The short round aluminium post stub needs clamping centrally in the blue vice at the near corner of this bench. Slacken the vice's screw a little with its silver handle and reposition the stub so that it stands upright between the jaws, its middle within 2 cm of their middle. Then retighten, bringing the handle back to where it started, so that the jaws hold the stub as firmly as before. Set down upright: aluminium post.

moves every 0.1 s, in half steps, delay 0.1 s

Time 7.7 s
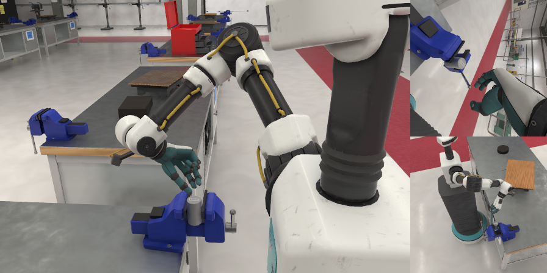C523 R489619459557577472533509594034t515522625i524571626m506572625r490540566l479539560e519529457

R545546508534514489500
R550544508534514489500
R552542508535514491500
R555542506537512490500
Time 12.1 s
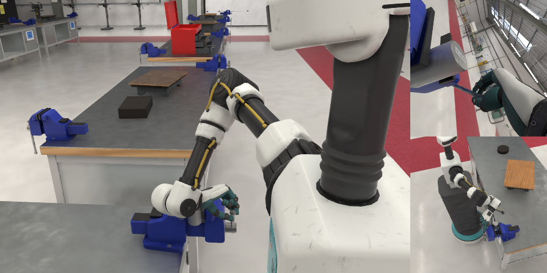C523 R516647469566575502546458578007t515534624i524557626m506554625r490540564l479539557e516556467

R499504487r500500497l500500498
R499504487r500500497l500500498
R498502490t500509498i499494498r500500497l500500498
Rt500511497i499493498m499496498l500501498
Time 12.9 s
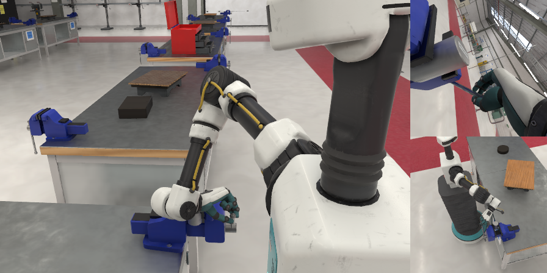C523 R516649468566575502546458578006t516534624i524558626m506554625r490541557l478541552e510554464

Rt500506499i499496499m500498499r500501500
Rt500501500i501500500m500501500r500500501l500500501
Rt500498500i500503500m500502500
Rt500496500i500504500m500504500r500499500
Rt500491500i500510500m500513500r500500502l500500501
Rt500493500i500508500r500500504l500500502
Rt499497500m500508500r500499504l501498503
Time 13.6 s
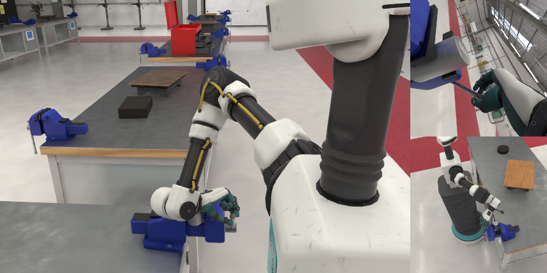C523 R516649468566575502546458578017t516529625i524563626m506560625r490541558l478541552e510554464

Ri499501500m500502500r500500502l501499503
Rr500500502
Rr500500502l500500502
R495488494t500489500i500510500m500511500
R486472484t500483500i500516500m500517500r500500502l500500502
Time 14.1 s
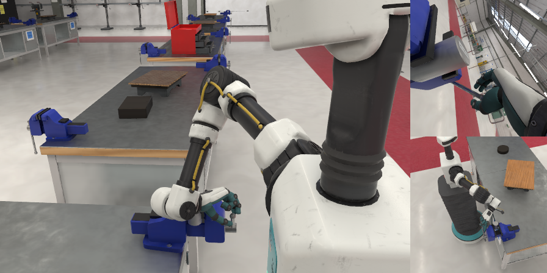C523 R516649468566575502546458578026t515526625i524568626m506568625r490540563l479540556e510554464

R475456478r500500502
R467448480498498501500r500500502l500500502
R459444492493492503500
R451444513485484505500
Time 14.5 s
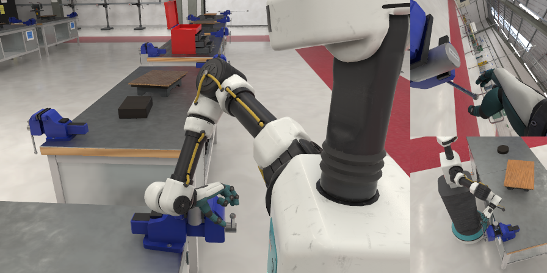C523 R511642465566575502546458579058t515510625i524583626m506584625r490540565l478540558e508547462

R444450532478478505500l501499501
R437460541476476506500
R432476544476474506500
R430494540477472508500
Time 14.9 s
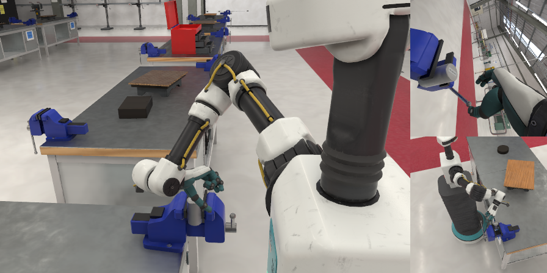C523 R501633470563578500536471588060t515509625i524584626m506584625r490540566l479539560e517545464

R433514537477472508500
R436526538477474508500
R445528534481478506500
R459520525487484506500
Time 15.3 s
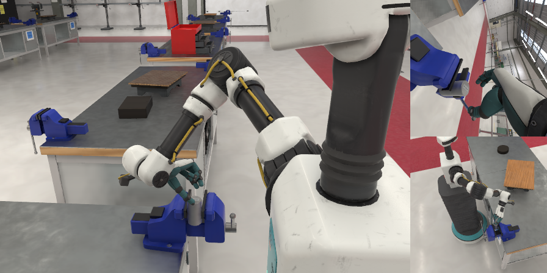C523 R487635478559580498520488597060t515509625i524584626m506584625r490540566l479539560e514543462

R477510512493490503500
R491502504
hold
hold
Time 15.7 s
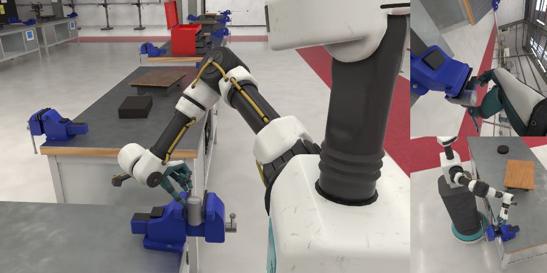C523 R481638482558581497512495599060t515509625i524584626m506584625r490540566l479539560e510542461

hold
hold
hold
R503498497
hold
